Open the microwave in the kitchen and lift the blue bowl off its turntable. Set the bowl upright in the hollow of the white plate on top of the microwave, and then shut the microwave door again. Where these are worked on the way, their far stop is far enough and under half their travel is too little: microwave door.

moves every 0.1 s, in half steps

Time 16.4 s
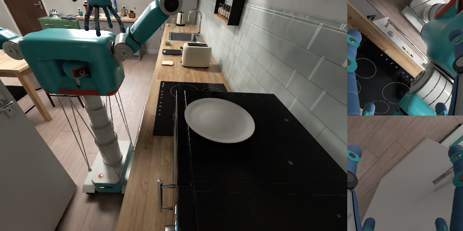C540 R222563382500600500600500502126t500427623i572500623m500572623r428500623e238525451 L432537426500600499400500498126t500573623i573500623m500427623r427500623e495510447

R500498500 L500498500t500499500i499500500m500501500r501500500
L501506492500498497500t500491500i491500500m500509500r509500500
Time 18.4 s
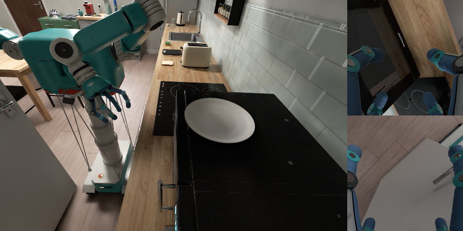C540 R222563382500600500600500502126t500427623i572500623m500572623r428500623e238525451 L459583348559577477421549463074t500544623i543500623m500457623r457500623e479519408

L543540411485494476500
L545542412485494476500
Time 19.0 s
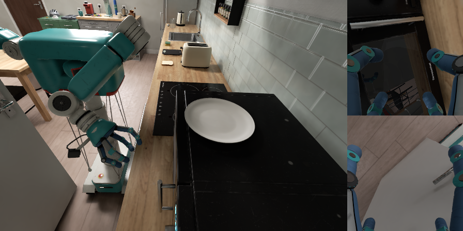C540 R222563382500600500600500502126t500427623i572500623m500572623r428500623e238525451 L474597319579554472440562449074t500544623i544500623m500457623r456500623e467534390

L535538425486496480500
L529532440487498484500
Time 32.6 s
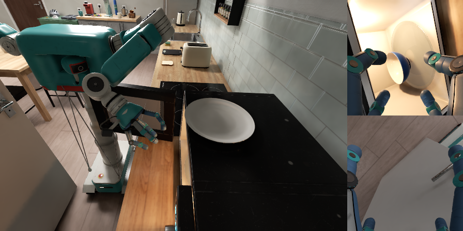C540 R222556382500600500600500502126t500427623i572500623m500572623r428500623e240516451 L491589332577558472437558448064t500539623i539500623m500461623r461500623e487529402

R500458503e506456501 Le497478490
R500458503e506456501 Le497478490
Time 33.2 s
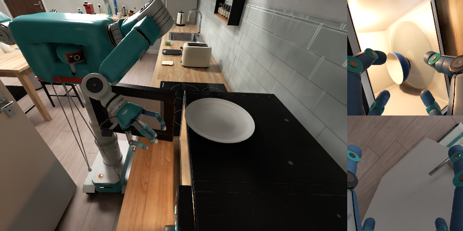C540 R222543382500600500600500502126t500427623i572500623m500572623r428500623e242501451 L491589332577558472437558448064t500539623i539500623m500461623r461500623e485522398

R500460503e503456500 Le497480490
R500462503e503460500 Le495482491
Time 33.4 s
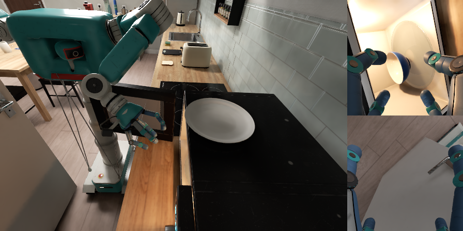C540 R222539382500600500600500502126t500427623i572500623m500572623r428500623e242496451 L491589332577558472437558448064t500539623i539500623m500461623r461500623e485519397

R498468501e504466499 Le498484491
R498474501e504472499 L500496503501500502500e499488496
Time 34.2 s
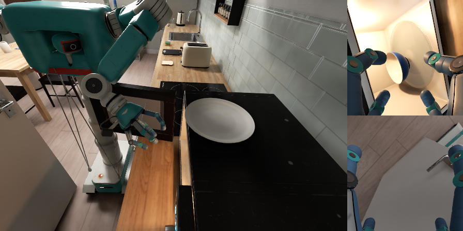C540 R222532382500600500600500502126t500427623i572500623m500572623r428500623e244488451 L491589332576558472437558448064t500539623i539500623m500461623r461500623e484516395

L521506506500494500500t500495500i495500500m500504500r505500500
L543520509500488500500t500491498i488500497m500512497r512500497
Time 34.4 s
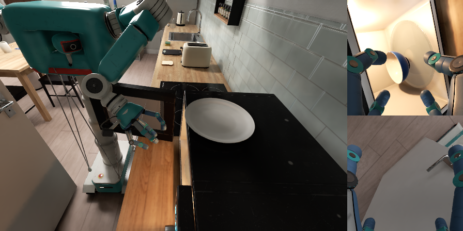C540 R222532382500600500600500502126t500427623i572500623m500572623r428500623e244488451 L492590333577558473438558447063t500538623i538500623m500462623r462500623e485517396

L563532514500482500500t500497500i497500500m500503500r503500500
L572538516499478498500t500492498i488500497m500512497r512500497
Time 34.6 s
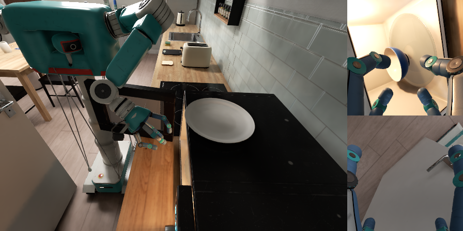C540 R222532382500600500600500502126t500427623i572500623m500572623r428500623e244488451 L499593334578558478441558443051t500533622i532500622m500469622r469500622e486520396

L578538517497478500500t500501501i503500501m500497501r497500501
L575538516498478501500i503500501m500497501r497500501
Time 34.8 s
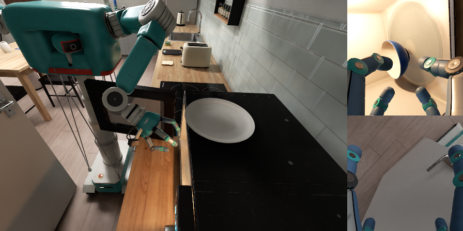C540 R222532382500600500600500502126t500427623i572500623m500572623r428500623e244488451 L507598336580558485446557438045t500530622i529500622m500471621r471500621e488523397

L575536516500478500500t500504501
L568536514500480500500
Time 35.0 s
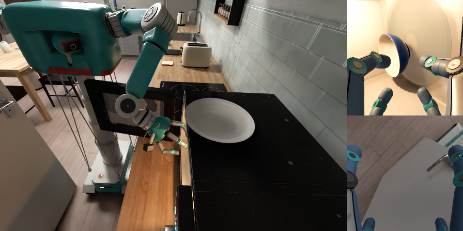C540 R222532382500600500600500502126t500427623i572500623m500572623r428500623e244488451 L515602338581558491452557434053t500533623i533500623m500467623r467500623e489527397

L565534514500482500500
L561532512500484500500
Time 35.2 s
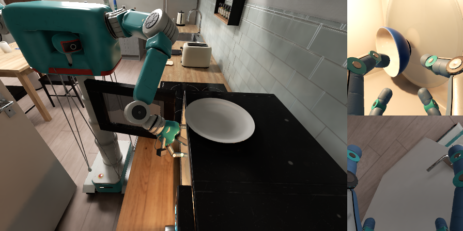C540 R222532382500600500600500502126t500427623i572500623m500572623r428500623e244488451 L523606339581558497456557431054t500534623i534500623m500466623r466500623e490531397

L558532512499486498500
L556532512499488498500
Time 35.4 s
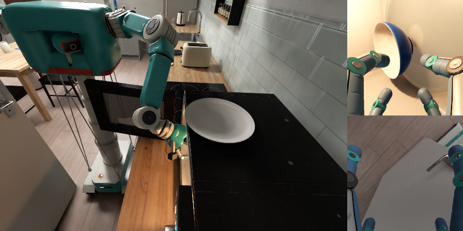C540 R222532382500600500600500502126t500427623i572500623m500572623r428500623e244488451 L529610341581558502461557428055t500534623i534500623m500466623r466500623e490535397

L552532510500490500500
L546530506500492500500
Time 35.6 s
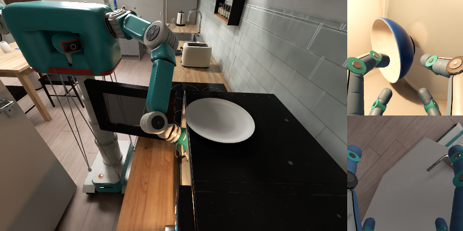C540 R222532382500600500600500502126t500427623i572500623m500572623r428500623e244488451 L535614342581558505464558427055t500534623i534500623m500466623r466500623e490539397

L541530506
L537528504498498501500
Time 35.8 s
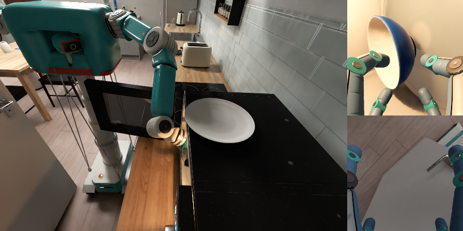C540 R222532382500600500600500502126t500427623i572500623m500572623r428500623e244488451 L539617342581558507465558426055t500534623i534500623m500466623r466500623e490543396

L532526505
L527522504
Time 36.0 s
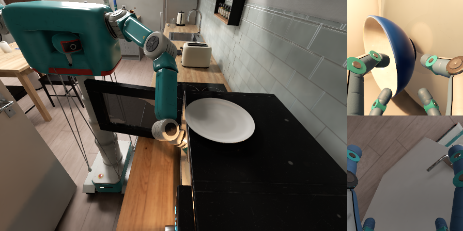C540 R222532382500600500600500502126t500427623i572500623m500572623r428500623e244488451 L543620343581558507465557426055t500534623i534500623m500466623r466500623e490546397

L515512503
hold
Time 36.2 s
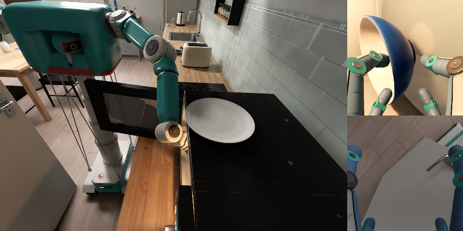C540 R222532382500600500600500502126t500427623i572500623m500572623r428500623e244488451 L545622343581558507465557426055t500534623i534500623m500466623r466500623e489549397

hold
hold
L501496502t500496500i496500500m500504500r504500500
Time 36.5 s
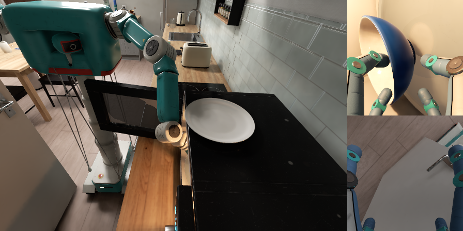C540 R222532382500600500600500502126t500427623i572500623m500572623r428500623e244488451 L545622343581558507465557426055t500534623i534500623m500466623r466500623e489549397

L502498499t500495500i495500500m500505500r505500500
L503498497t500495500i495500500
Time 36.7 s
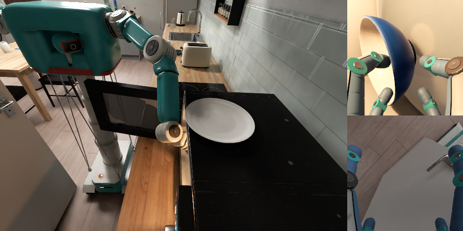C540 R222532382500600500600500502126t500427623i572500623m500572623r428500623e244488451 L545622343581558507465557426049t500531623i532500623m500469623r469500623e489549396

L502500499t500495500i495500500m500505500r505500500
Lt500495500i495500500m500505500r505500500
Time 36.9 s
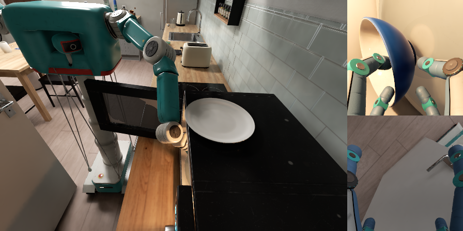C540 R222532382500600500600500502126t500427623i572500623m500572623r428500623e244488451 L546622343581558507465557426044t500529623i529500623m500471623r471500623e489549396

Lt500495500i495500500m500505500r505500500
Lt500495500i495500500m500505500r505500500
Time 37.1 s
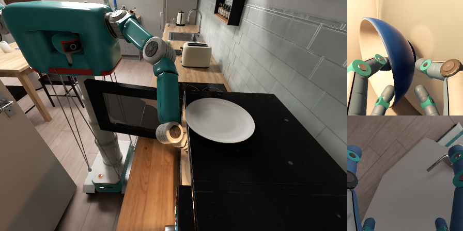C540 R222532382500600500600500502126t500427623i572500623m500572623r428500623e244488451 L546622343581558507465557426038t500525623i527500623m500474623r474500623e489550396

Lt500495500i494500500m500505500r505500500
Lt500495500i494500499m500505500r505500500
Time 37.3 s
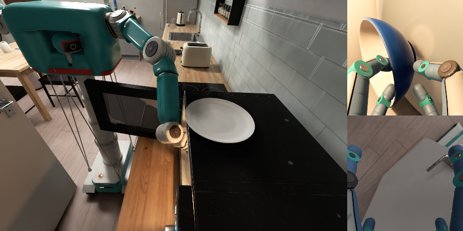C540 R222532382500600500600500502126t500427623i572500623m500572623r428500623e244488451 L546622343581558507465557426032t500522623i525500624m500477623r477500623e489550396

Lt500495500i493500499m500505500r505500500
Lt500495500i493500499m500505500r505500500
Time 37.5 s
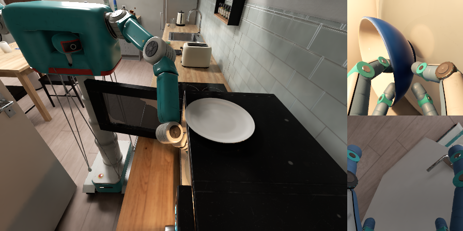C540 R222532382500600500600500502126t500427623i572500623m500572623r428500623e244488451 L546622343581558507465557426027t500519623i522500623m500479623r479500623e489549396

Lt500495500m500505500r505500500
Lt500495500i495500500m500503500r505500500
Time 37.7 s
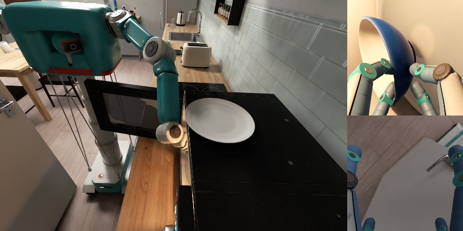C540 R222532382500600500600500502126t500427623i572500623m500572623r428500623e244488451 L546622343581558507465557426022t500517623i520500624m500481624r481500623e489549396

Lt500501500i494500500m500500499r500500499
Li493500499m500500499r499500499
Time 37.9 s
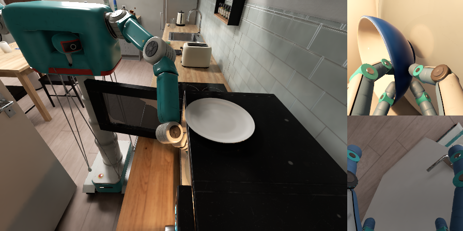C540 R222532382500600500600500502126t500427623i572500623m500572623r428500623e244488451 L546623343581558507465557426022t500516624i519500624m500481624r482500624e489549396

Lt500501499i492500499
Li492500499
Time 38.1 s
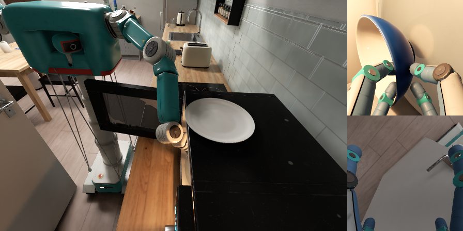C540 R222532382500600500600500502126t500427623i572500623m500572623r428500623e244488451 L546623342581558507465557426023t500517623i517500624m500481623r481500623e489549396

L498496501i492500499
L490488500500502500500i491500498
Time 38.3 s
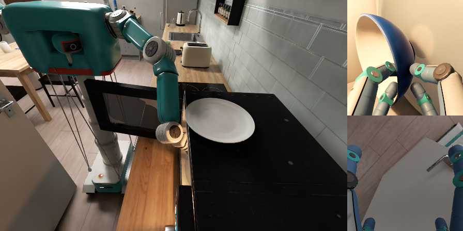C540 R222532382500600500600500502126t500427623i572500623m500572623r428500623e244488451 L545622342581558507465557426023t500517623i515500625m500481623r481500623e489549396

L479480499500504503500t500495498i489500494m500507497r507500497
L463474496501506504500t500483491i474500482m500524487r524500487
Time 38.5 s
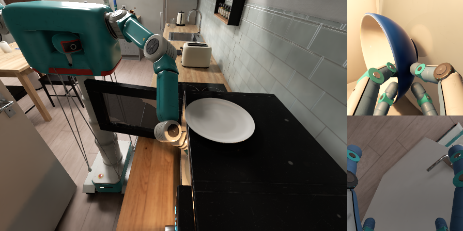C540 R223532382500600500600500502126t500427623i572500623m500572623r428500623e244488451 L543621342580559506463557426023t500518623i513500625m500482623r480500623e490547397

L452470495499508506500t500475485i464500470m500533477r534500477
L444470494499510506500t500473482i463500466m500533474r536500472e503452500
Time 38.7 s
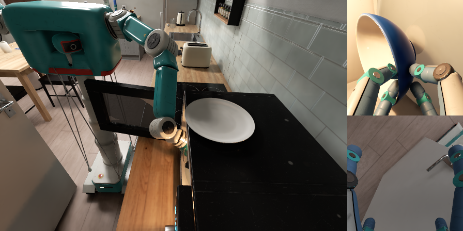C540 R222532382500600500600500502126t500427623i572500623m500572623r428500623e244488451 L538619341579561503460556427013t500516622i509500622m500489620r482500622e491542397

L437470495501512507500t500472479i464500465m500529475r538500468
L431472494501512507500t500472478i466500466m500524479r539500466
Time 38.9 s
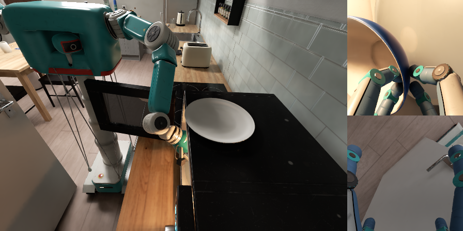C540 R222532382500600500600500502126t500427623i572500623m500572623r428500623e244488451 L531616340577564499455554429007t500515622i506500620m500494617r484500622e491537397

L430474493499512508500i467500469m500523482r537500468
L426474491500514510500i467501469r537501468
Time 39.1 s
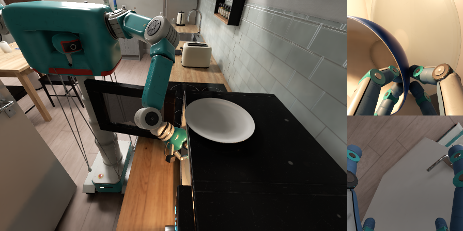C540 R222532382500600500600500502126t500427623i572500623m500572623r428500623e244488451 L524614339575566496449552431007t500515622i506500620m500494617r484500622e491533397

L423472490502514509500
L419472489502514509500i467501469r537501468
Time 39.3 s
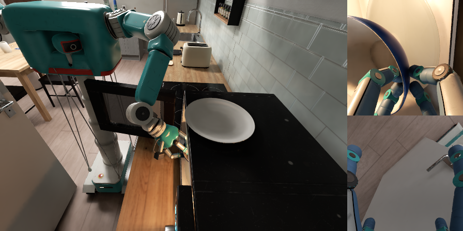C540 R222532382500600500600500502126t500427623i572500623m500572623r428500623e244488451 L516611338572569492444551435007t500515622i506500620m500494617r484500622e491530397

L414472490502516509500i467501469m499523482r537501467
L414472490502516509500i467502469m499523482r537502467
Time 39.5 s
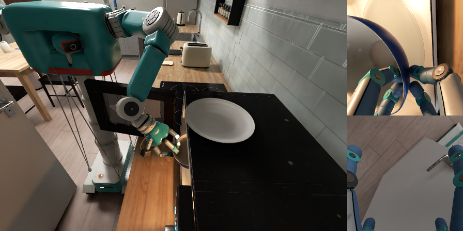C540 R222532382500600500600500502126t500427623i572500623m500572623r428500623e244488451 L506609336568572489438549438007t500515622i507500620m500494617r484500622e490528397

L412468489502516509500i467502469m499522482r537502467
L410462488502518509500t500472478i467502470m499522483r538502467
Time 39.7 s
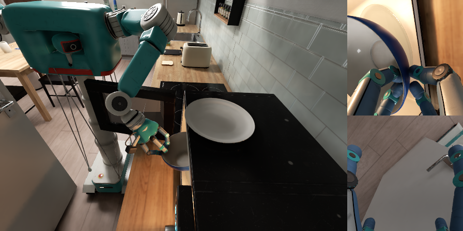C540 R222532382500600500600500502126t500427623i572500623m500572623r428500623e244488451 L497606334565575485433547443007t500515622i507500620m500494617r484500622e488525396

L410454488502520509500i467502470m499522483r538502467
L417444490502520509500i467502470m499522483r538502466
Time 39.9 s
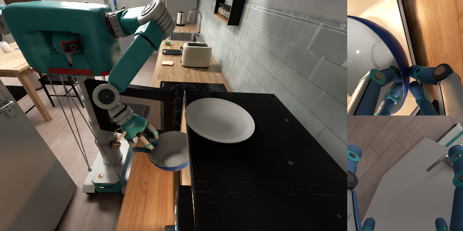C540 R222532382500600500600500502126t500427623i572500623m500572623r428500623e244488451 L487602333560578481427544448007t500515622i507500620m500494617r484500622e486523395

L428430491502520506500i467503470m499522483r538503466e483458498
L447414494501520502500i467503469m499522483r538503466e487448506
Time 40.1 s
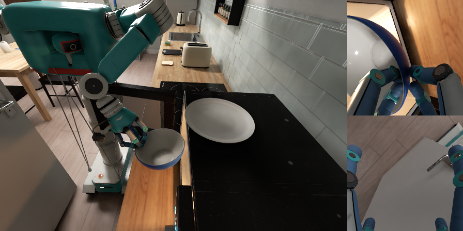C540 R222532382500600500600500502126t500427623i572500623m500572623r428500623e244488451 L479595331556580477422543455007t500515622i507500620m500494617r484500622e485518395

L462402497499520498500i467503470m499522484r538503466
L481394502497518497500t500472477i467503470m499521484r538503466
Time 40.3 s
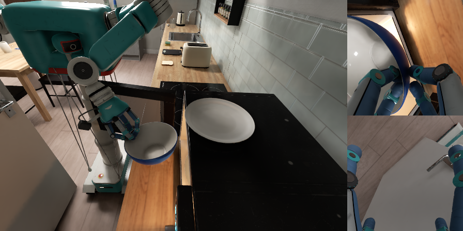C540 R222532382500600500600500502126t500427623i572500623m500572623r428500623e244488451 L475586330554580473418542461007t500515622i507500620m500494618r484500622e485512397

L501390504499514496500i467503470m498521484r538503465
L525394508499508496500i467503470m498521484r538503465
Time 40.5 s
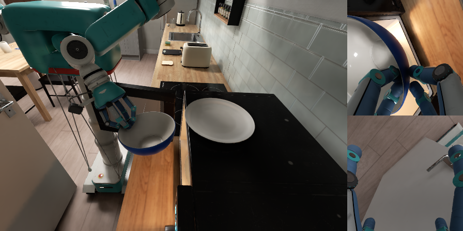C540 R222532382500600500600500502126t500427623i572500623m500572623r428500623e244488451 L474574331553579470417543465007t500515622i507500620m500494618r484500622e486507401

L544400513i467503470m498521485r538503465
L562410516497498497500i467504471m498520485r538503465
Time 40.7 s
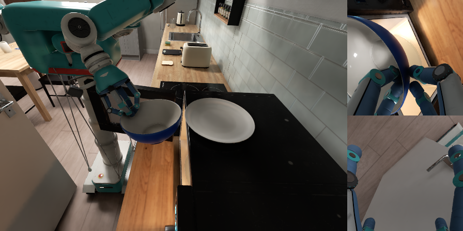C540 R222532382500600500600500502126t500427623i572500623m500572623r428500623e244488451 L479564332553579469416543466007t500515622i507500620m500494618r484500622e490504406

L574420518497494497500t500471477i468504471m498520486r538503465
L583436523497492497500i468504471m498520486r538504465
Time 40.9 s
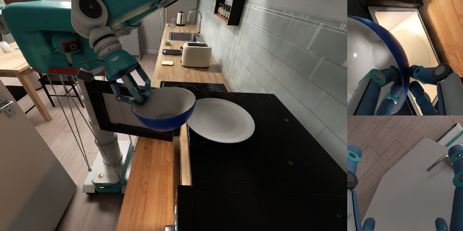C540 R222532382500600500600500502126t500427623i572500623m500572623r428500623e244488451 L487555334554578470417544464007t500515622i507500621m500494618r484500622e493502411

L591452527499490498500i468504471m498520486r538504465
L599472530500486500500t500471476i468504471m498519486r538504464e532500546
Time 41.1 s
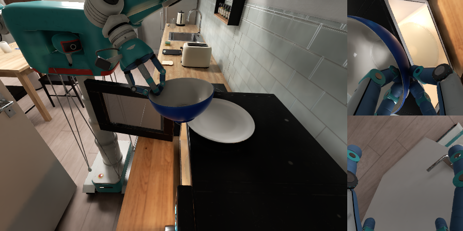C540 R222532382500600500600500502126t500427623i572500623m500572623r428500623e244488451 L497551337555578472419544462007t500514622i507500621m500494618r484500622e498501417

L599488530500484500500i468504471m498519486r538504464e527504540
L590504528499486498500i468504471m498519487r538504464
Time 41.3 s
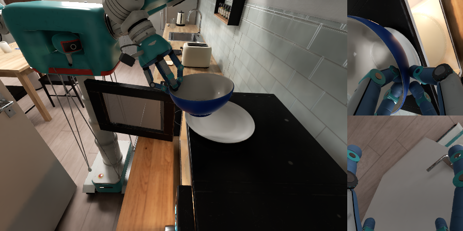C540 R222532382500600500600500502126t500427623i572500623m500572623r428500623e244488451 L505550339556579475420543458007t500514622i507500621m500494618r484500622e501502421

L579514524499488498500i468505471m498519487r538504464
L559516519500492500500i468505472m498518488r538504464
